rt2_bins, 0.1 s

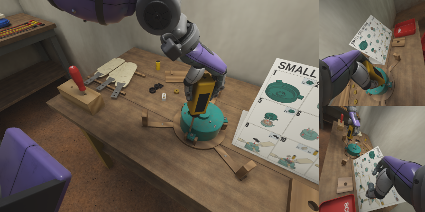R 463 -332 321, 0 0 -100, 61 79 0, 16, tips 17 25 106, 17 69 108, 6 44 74, -10 40 66. L 455 105 227, -2 0 -100, -67 74 2, 36, tips 14 -20 124, 20 -70 126, 4 -71 125, -12 -67 122. Base. Head 32 47. Camera 161 42 490, 58 36 -73, 53 -85 0

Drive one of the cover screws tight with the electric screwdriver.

0 128 128 128 128 128 128 212 128 128 128 128 128 128 128 128 128 128 128 128 128 128 128 128 128 153 199 128 128 128 128 127 128 128 128 128 128 128 128 128 128 128 128 128
